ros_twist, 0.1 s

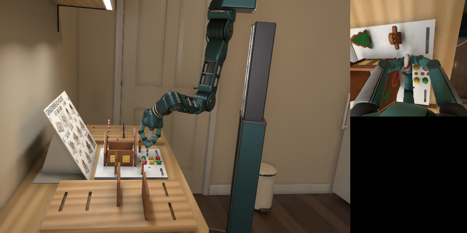R 342 262 77, 18 -15 -97, -93 29 -22, 4, tips 0 -8 152, 10 6 152, -10 6 152. Base. Camera 64 1557 513, 12 -97 -22, -99 -14 7

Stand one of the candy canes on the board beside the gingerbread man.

twist: {linear: {x: -0.001, y: 0.002, z: -0.017}, angular: {x: 0.00, y: 0.00, z: 0.00}}
gripper: {position: 0.000}
thumb: {thumb_x: 0.000, thumb_y: 0.000, thumb_z: 0.000}
index: {index_x: 0.000, index_y: 0.000, index_z: 0.000}
middle: {middle_x: 0.000, middle_y: 0.000, middle_z: 0.000}
cmd_vel: {linear: {x: 0.000, y: 0.000}, angular: {z: 0.00}}
